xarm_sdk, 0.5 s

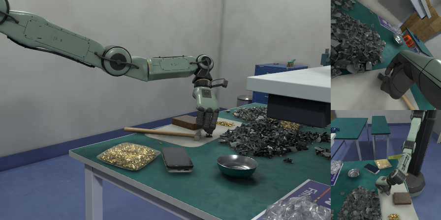R 768 116 19, -9 -1 -100, 8 -100 0, 0, tips 22 44 128, 24 69 130, 8 52 89, -14 49 79. Camera 554 -1070 370, 5 97 -22, 100 -4 4
arm.set_servo_cartesian([768.1, 116.3, 19.1, 179.9, 5.1, 4.5])
arm.set_gripper_position(0)
arm.move_thumb(22.1, 44.3, 128.3)
arm.move_index(24.4, 68.6, 130.3)
arm.move_middle(8.3, 52.1, 89.1)
arm.move_ring(-13.8, 48.5, 79.3)

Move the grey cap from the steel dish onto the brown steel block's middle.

arm.set_servo_cartesian([767.4, 115.8, 9.6, 179.9, 5.1, 4.5])
arm.move_thumb(22.1, 44.1, 128.3)
arm.move_index(24.0, 68.5, 130.2)
arm.move_middle(8.3, 52.2, 89.8)
arm.move_ring(-13.8, 48.5, 79.4)
